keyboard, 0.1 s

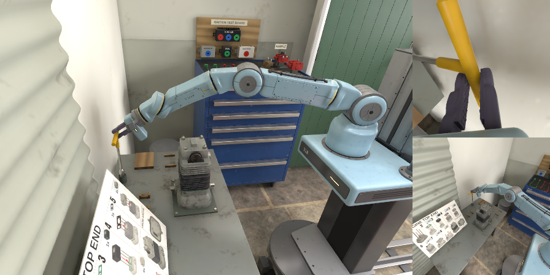R -314 462 793, -83 51 -20, -51 -86 -9, 14. Camera 691, 2 51 86, 100 -5 0

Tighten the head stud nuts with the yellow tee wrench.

> x14
